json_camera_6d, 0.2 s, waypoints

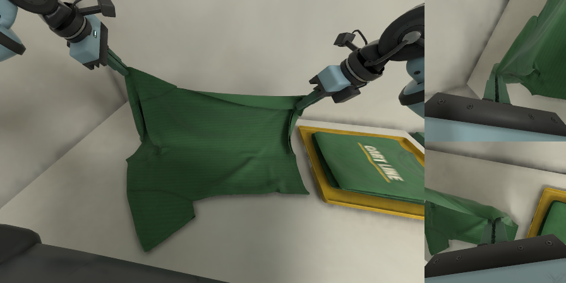R 262 -106 410, -27 31 91, 93 -17 34, 4. L -268 -217 424, 18 19 96, 14 97 -22, 3. Base. Head 9 46. Camera 458, 0 -70 -72
{"right": {"position": [0.262, -0.106, 0.410], "rotation": [-0.261, -0.934, 0.243, 0.926, -0.171, 0.336], "gripper": 0.004}, "left": {"position": [-0.268, -0.217, 0.424], "rotation": [0.974, -0.173, -0.149, 0.138, 0.966, -0.220], "gripper": 0.003}, "base": [0.000, 0.000, 0.000], "head": [0.152, 0.798]}

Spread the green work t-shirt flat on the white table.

{"right": {"position": [0.261, -0.105, 0.431], "rotation": [-0.247, -0.941, 0.230, 0.932, -0.166, 0.322], "gripper": 0.005}, "left": {"position": [-0.268, -0.215, 0.451], "rotation": [0.976, -0.165, -0.143, 0.133, 0.969, -0.207], "gripper": 0.004}, "base": [0.000, 0.000, 0.000], "head": [0.152, 0.798]}
